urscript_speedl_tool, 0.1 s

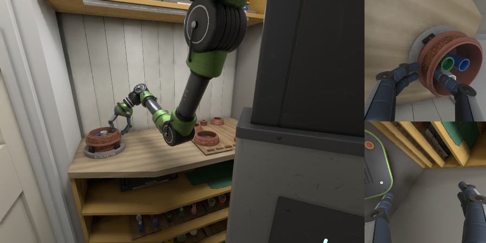R 475 502 567, 10 89 45, 38 -45 81, 126, tips 0 -75 146, 12 74 147, -12 74 147. L -334 331 829, -30 95 -12, -85 -32 -42, 26, tips 0 22 145, 12 -21 146, -12 -21 146. Base. Camera 1239, 0 32 95, 100 0 0

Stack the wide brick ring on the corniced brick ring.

speedl(in_tool([0.000, 0.000, 0.000, 0.00, 0.00, 0.00]), a=5) # right
rq_move(0) # right
set_thumb([0.000, 0.000, 0.000]) # right
set_index([0.000, 0.000, 0.000]) # right
set_middle([0.000, 0.000, 0.000]) # right
speedl(in_tool([0.007, 0.032, -0.063, 0.00, 0.00, 0.00]), a=5) # left
rq_move(204) # left
set_thumb([0.000, 0.000, 0.000]) # left
set_index([0.000, 0.000, 0.000]) # left
set_middle([0.000, 0.000, 0.000]) # left
set_base([0.000, 0.000, 0.00])
